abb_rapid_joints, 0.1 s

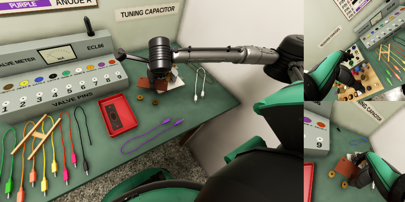R joints 81 65 -82 135 43 -99 102, 433 -226 894, 0 0 -100, 81 -59 0, 51, tips 15 14 124, 24 79 125, 6 79 125, -10 43 56, -22 41 51. L joints 85 127 -52 140 105 -65 20, 320 378 1071, 0 0 -100, -100 0 0, 96, tips 15 12 123, 21 -106 124, 4 -106 125, -13 -107 122, -28 -104 102. Torso joints 222. Base. Head -28 47. Camera 134 -37 1261, 49 -32 -81, -46 -89 7
T_ROB_R: MoveAbsJ [80.8,65.2,-81.6,135.0,43.2,-98.8,102.4], vmax, fine, tool0;
T_ROB_R: g_MoveTo 50.9;
T_ROB_R: Set_thumb [14.9,13.5,124.2];
T_ROB_R: Set_index [24.2,79.4,125.0];
T_ROB_R: Set_middle [6.5,79.5,124.8];
T_ROB_R: Set_ring [-9.9,42.9,55.6];
T_ROB_R: Set_little [-21.7,41.4,50.8];
T_ROB_L: MoveAbsJ [85.0,127.5,-51.6,140.2,104.9,-65.4,19.6], vmax, fine, tool0;
T_ROB_L: g_MoveTo 96.0;
T_ROB_L: Set_thumb [15.1,12.0,123.1];
T_ROB_L: Set_index [21.1,-105.7,124.2];
T_ROB_L: Set_middle [4.0,-106.2,125.3];
T_ROB_L: Set_ring [-12.5,-106.9,121.5];
T_ROB_L: Set_little [-28.1,-104.4,102.2];
Set_torso [221.7];
Set_base [0.0,0.0,0.0];
Set_head [-27.6,47.0];

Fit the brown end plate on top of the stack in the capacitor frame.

T_ROB_R: MoveAbsJ [83.1,72.8,-78.4,134.6,47.4,-89.9,88.4], vmax, fine, tool0;
T_ROB_R: g_MoveTo 36.1;
T_ROB_R: Set_thumb [16.1,31.1,121.3];
T_ROB_R: Set_index [23.5,70.3,124.0];
T_ROB_R: Set_middle [6.1,70.3,123.0];
T_ROB_R: Set_ring [-10.1,43.2,55.5];
T_ROB_R: Set_little [-21.3,41.4,50.8];
Set_base [-0.1,0.0,0.0];
